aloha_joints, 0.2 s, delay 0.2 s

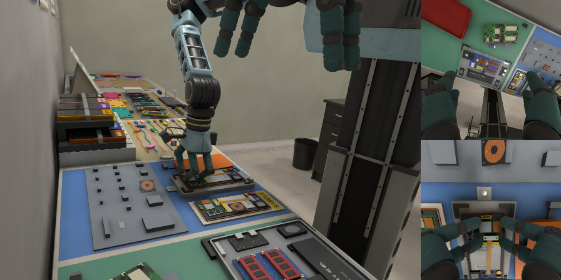R joints 53 77 -109 124 -141 54 -2, 268 -302 19, 6 -3 -100, -34 -94 1, 25, tips 19 -20 109, 19 20 109, -19 21 109, -19 -20 109. L joints 89 19 -76 93 -90 103 -16, 449 22 350, 0 0 -100, 0 -100 0, 112, tips 19 66 131, 19 -66 131, -19 -66 131, -19 66 131. Torso joints 810. Base. Camera 726 201 356, -68 -66 -32, -71 70 7
[1.556, 0.333, -1.332, 1.630, -1.573, 1.806, -0.277, 1.00, 0.019, 0.066, 0.131, 0.019, -0.066, 0.131, -0.019, -0.066, 0.131, -0.019, 0.066, 0.131, 0.919, 1.338, -1.901, 2.170, -2.459, 0.935, -0.040, 0.22, 0.019, -0.020, 0.109, 0.019, 0.020, 0.109, -0.019, 0.021, 0.109, -0.019, -0.020, 0.109, 0.810, 0.000, 0.000, 0.000]

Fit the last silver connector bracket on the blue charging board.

[1.556, 0.333, -1.332, 1.627, -1.574, 1.806, -0.278, 1.00, 0.019, 0.066, 0.131, 0.019, -0.066, 0.131, -0.019, -0.066, 0.131, -0.019, 0.066, 0.131, 0.996, 1.316, -1.837, 2.151, -2.251, 1.011, -0.153, 0.22, 0.019, -0.020, 0.109, 0.019, 0.021, 0.109, -0.019, 0.020, 0.109, -0.019, -0.020, 0.109, 0.810, 0.000, 0.000, 0.000]
